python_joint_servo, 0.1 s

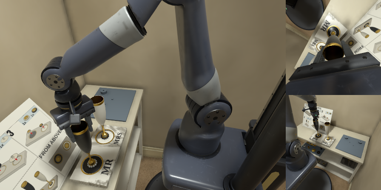R joints -21 27 94 0 59 51, 443 144 209, 0 0 -100, 50 87 0, 52. Torso joints 517. Base. Camera 142 444 638, 22 -77 -60, -96 -27 -2
arm.servo_j([-0.362, 0.464, 1.647, -0.006, 1.028, 0.890])
arm.gripper.move(0.052)
torso.move(0.517)
base.move(0.000, 0.000, 0.000)

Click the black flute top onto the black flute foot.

arm.servo_j([-0.357, 0.465, 1.655, 0.000, 1.020, 0.882])
arm.gripper.move(0.043)
